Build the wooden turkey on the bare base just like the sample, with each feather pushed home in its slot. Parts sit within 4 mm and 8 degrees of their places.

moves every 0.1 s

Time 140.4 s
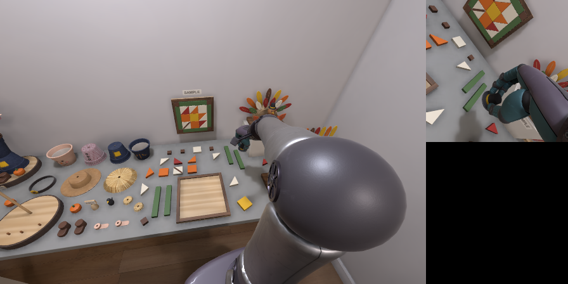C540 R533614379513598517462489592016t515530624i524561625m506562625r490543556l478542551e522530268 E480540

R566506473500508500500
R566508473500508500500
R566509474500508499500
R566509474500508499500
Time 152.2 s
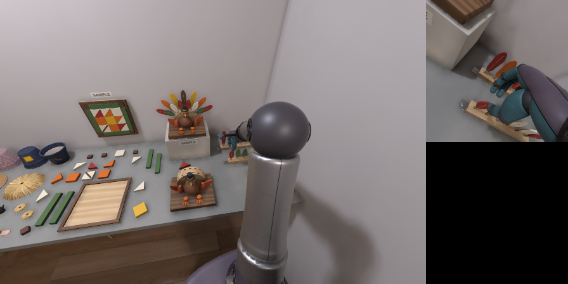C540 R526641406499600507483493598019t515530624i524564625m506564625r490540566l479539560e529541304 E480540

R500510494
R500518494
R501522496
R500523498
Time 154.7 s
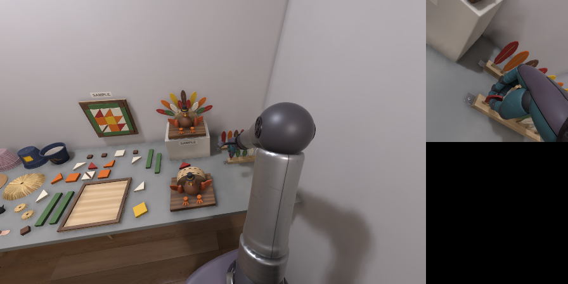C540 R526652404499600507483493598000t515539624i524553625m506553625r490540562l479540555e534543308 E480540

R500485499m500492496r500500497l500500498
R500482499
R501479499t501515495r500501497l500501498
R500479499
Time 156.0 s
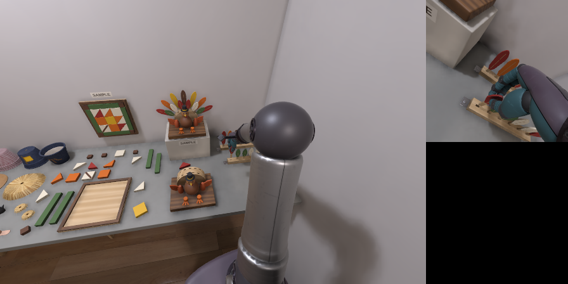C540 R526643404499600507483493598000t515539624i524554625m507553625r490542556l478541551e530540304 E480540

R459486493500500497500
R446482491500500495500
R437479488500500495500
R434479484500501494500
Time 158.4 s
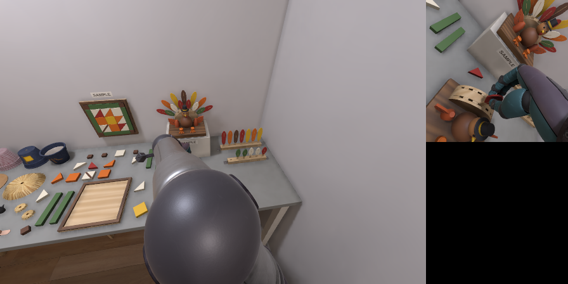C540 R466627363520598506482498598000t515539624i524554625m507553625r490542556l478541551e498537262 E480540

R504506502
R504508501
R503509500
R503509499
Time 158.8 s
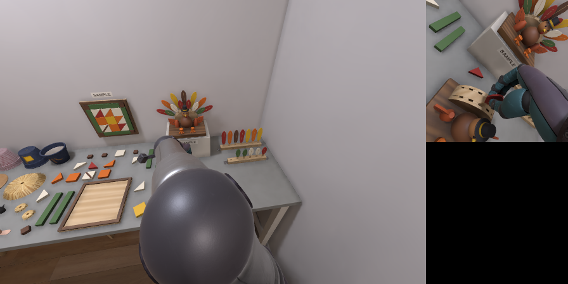C540 R466629364519598506482497598000t515539624i524553625m507553625r490542556l478541551e496537262 E480540

hold
R503505499
hold
hold
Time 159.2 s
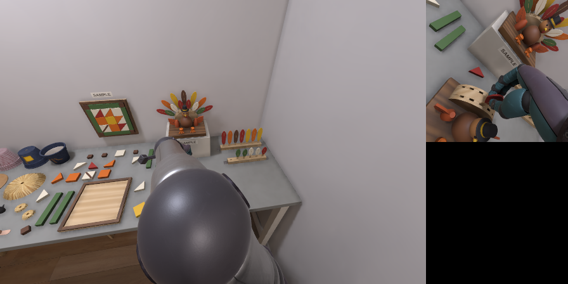C540 R467630364519598506482497598000t515539624i524553625m507553625r490542556l478541551e496537263 E480540

Rt502515494i499495498r500501500
R503505499t503522491i498491497m498489495
R503508499t503524489i497490496m498488494
R504511499t503524489i497489495
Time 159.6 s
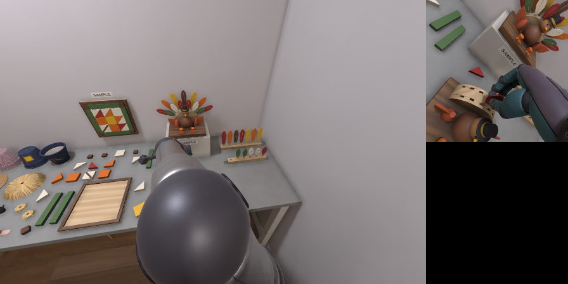C540 R467631364519598506482497598000t515540624i523554625m504553625r490543556l478541551e495537263 E480540

R504513500
R505514500
R504514500
R504512499
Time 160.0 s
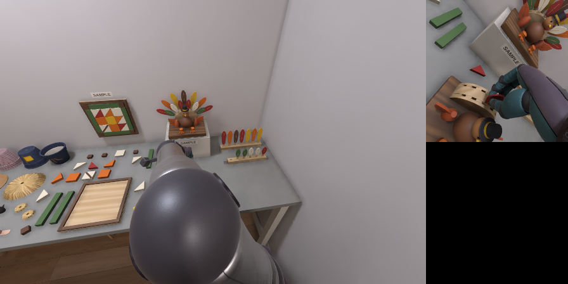C540 R467634364519598506482497598000t515540623i523554625m504553625r490543556l478541551e494538263 E480540

hold
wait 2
R502502499t502518493i498491497m501491496
R502500499t501506498i499497499m501497499
Rt500499500i500501500m500501500
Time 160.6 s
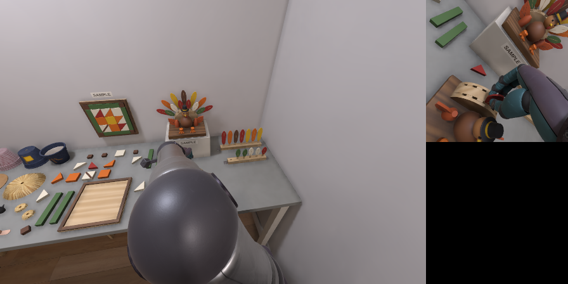C540 R467634364519598506482497598000t515539624i523554625m505553626r490543556l478541551e493538263 E480540

Rt500497500i500503500m499503500
Rt500495500i500505500m499505500
Rt500493500i500507500m500508500r500499502l500499501
Ri500505500m502506500r500498506l501498506
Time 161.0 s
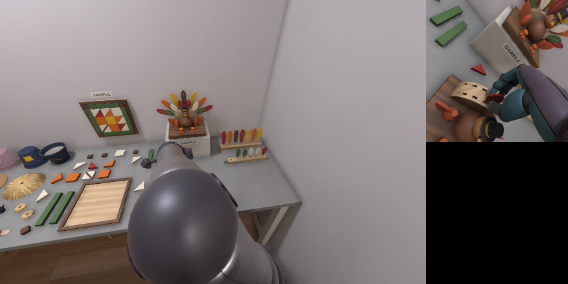C540 R468635363520598506482498598010t515534624i523559625m504559625r490543557l478541552e493538263 E480540

Rt500497500r500499504
Rl500499502
R500498500r500500502l500500502
R499491500t500500501
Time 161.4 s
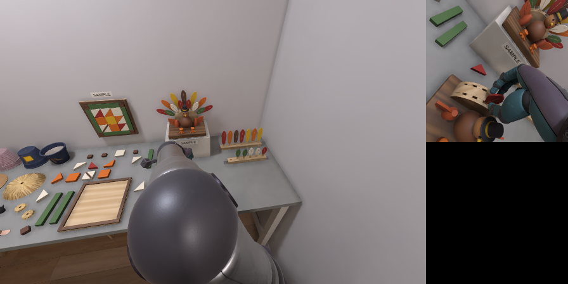C540 R468634363520598506482498598016t515531624i523562625m506562625r490541562l478539557e493538263 E480540

R499483500t500498501i500502501m501502500l501499502
R504475504i500502500r500500502l500500502
R512472511500500501500t500499500
R527480522500500502500r500500502l500500501
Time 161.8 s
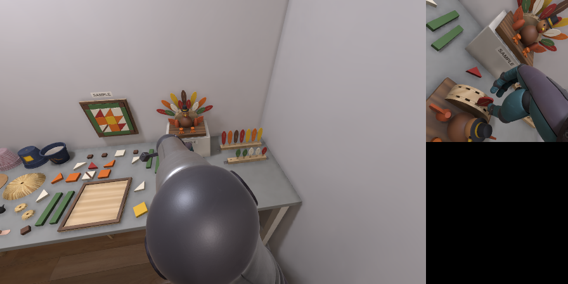C540 R468628364519598506482498598019t515530625i523564625m507564625r490541564l478539559e498536263 E480540

R542490533500501503500
R552500539501500503500r500499501
R557504542501500503500r500499501
R559505543501500504500
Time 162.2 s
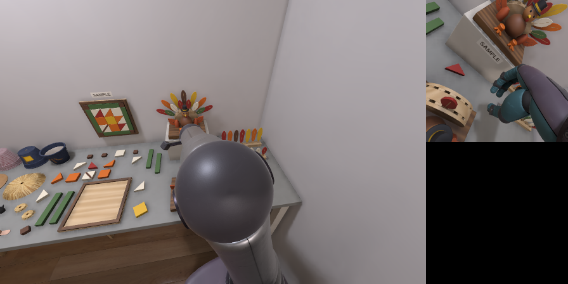C540 R484627377516599506482497598019t515530625i523564625m507564625r490540566l478539560e502535270 E480540

R559504543501500504500
R560504544501500504500
R560505543501500504500
R562505541501501504500
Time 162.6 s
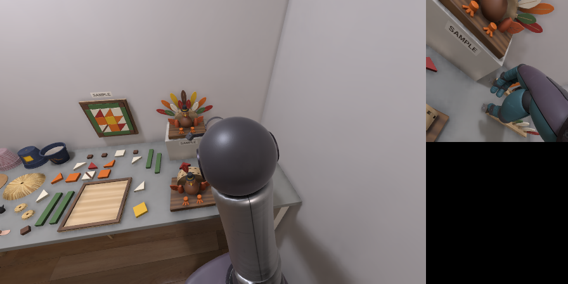C540 R502629391512599506482496598019t515530624i523564625m507564625r490540566l478539560e507535283 E480540

R564505538501501504500
R567505533
R569506528501500504500
R570506521e532507529
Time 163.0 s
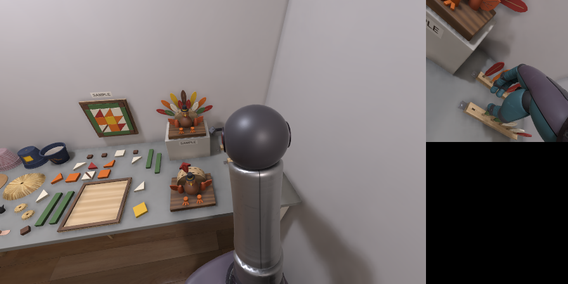C540 R522631402508600506483495598019t515530624i523564625m507564625r490540566l478539560e515537294 E480540

R572506517500500504500e533508526
R572506513500500504500
R573506512501500504500
R572506511501500504500
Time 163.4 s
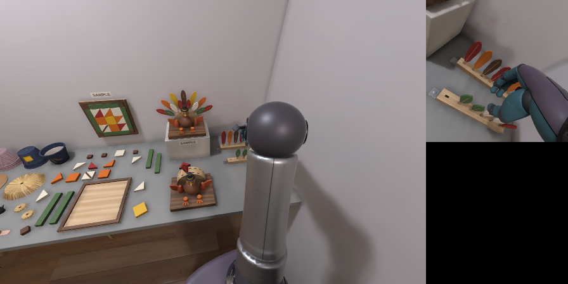C540 R546634409503600506483494598019t515530624i523564625m507564625r490540566l478539560e528541305 E480540

R572507511501500503500
R570508510501500503500
R565510509501500503500
R549515507
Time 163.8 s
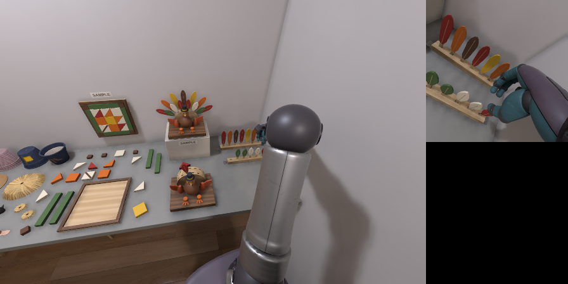C540 R568637413500600507483493598019t515530624i523564625m507564625r490540566l478539560e540546312 E480540

R531518504
R514515501500500501500
hold
R501503499
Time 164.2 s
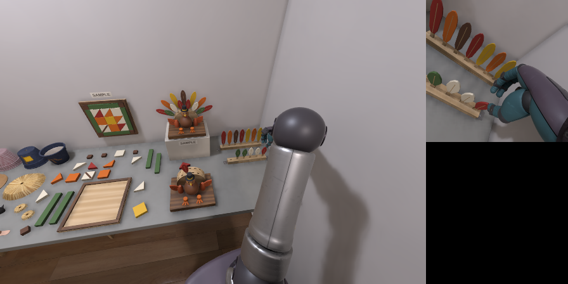C540 R573641414499600507483493598019t515530624i523564625m507564625r490540566l478539560e545549316 E480540

hold
hold
hold
R499504495
R499510492500500499500
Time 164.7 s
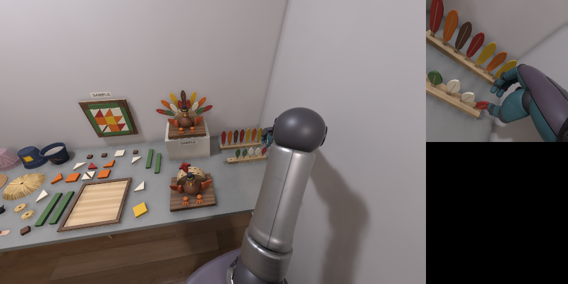C540 R573642414499600507483493598019t515530624i523564625m507564625r490540566l478539560e545549316 E480540

R499517492
R499521495
R499523497
R500521498
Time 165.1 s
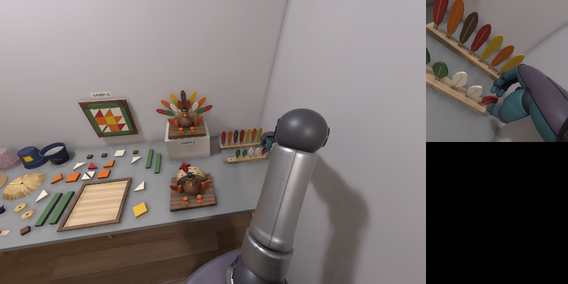C540 R573649412499600507483493598019t515530624i523564625m507564625r490540566l478539560e547550316 E480540

R500515498
hold
hold
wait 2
Rt500505500i500496500m500495500
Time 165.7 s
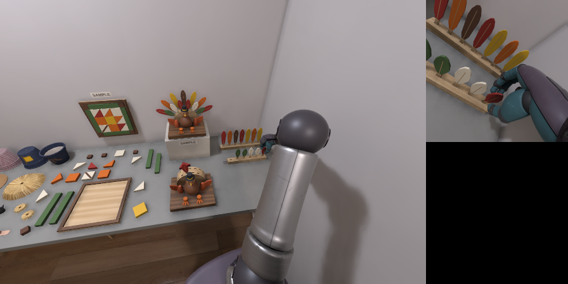C540 R573652412499600507483493598019t515530624i523564625m507564625r490540566l478539560e549551317 E480540

hold
Rt500505500i500496500m500494500
Rt500505500i500496500m500494500
Rt500505500i500496500m500494500
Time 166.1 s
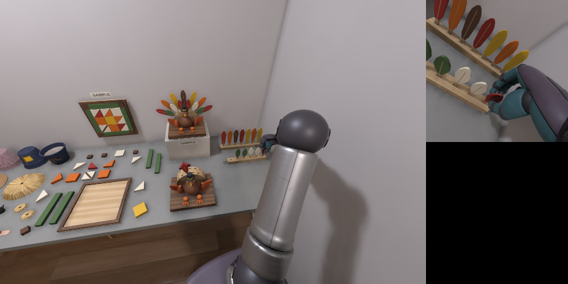C540 R573652412499600507483493598007t515536625i523559625m507557626r490540566l478539560e549551317 E480540

Rt500505500i500496500m500494500
Rt500505500i500495500m500499499
Rt500500499i500495500
Rt500500499
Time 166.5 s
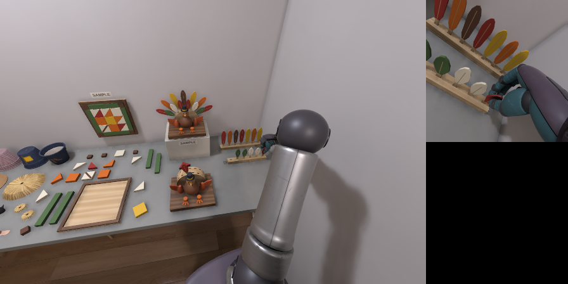C540 R573652412499600507483493598002t515538625i524555626m507555626r490540566l478539560e549551317 E480540

Rt501509497i499498498m499494498
Rt501516495i499496497m499492497r500500497l501501498
Rt502520493i498493496m499490496
R499496499i498492497r500500497l501500497e496499501
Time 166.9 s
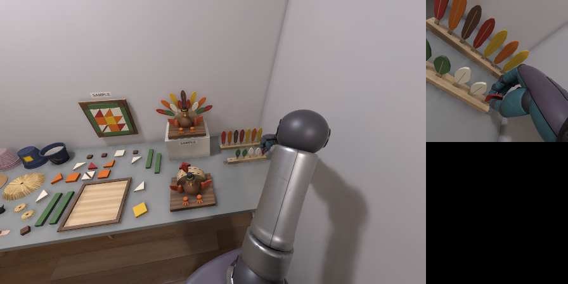C540 R573652412499600507483493598000t515540624i524555625m506554626r490540564l479540558e549551317 E480540

R499492499t502517494r500500497l500500498e494498500
R499487499l500500498
R500483499r500500497l500500498
R500481499
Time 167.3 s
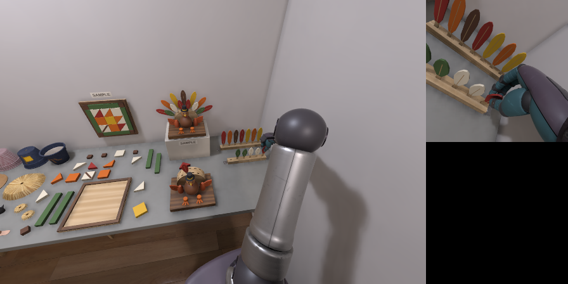C540 R573649412499600507483493598000t515540625i523555625m507554626r490540561l479540555e547550317 E480540

R500479499r500500497l500501498
R500482499
R500487499r500501498l500501498
hold
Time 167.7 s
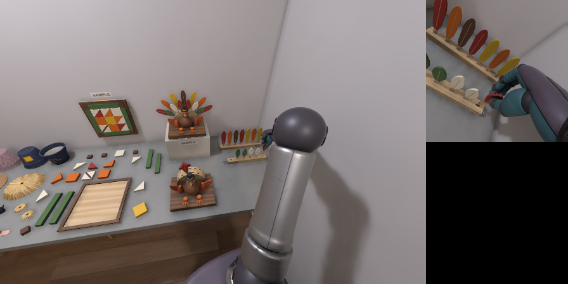C540 R573643412499600507483493598000t515540625i523555625m507554626r491540558l479541553e545549315 E480540

hold
Rt501517494r499501499l500501499
hold
R499499498
R494498490500500501500r500501499l500500499
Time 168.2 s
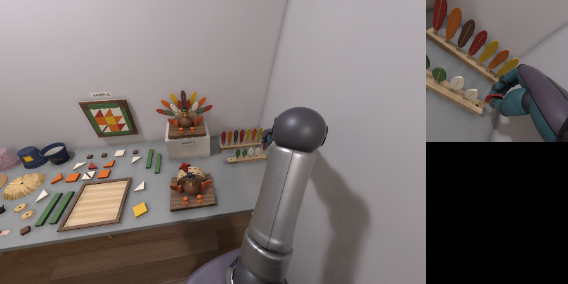C540 R573643412499600507483493598000t515540625i523555625m507554626r490542557l478542552e545549315 E480540

R487496480
R477493465499500502500
R469491452499499502500
R463489444499499502500
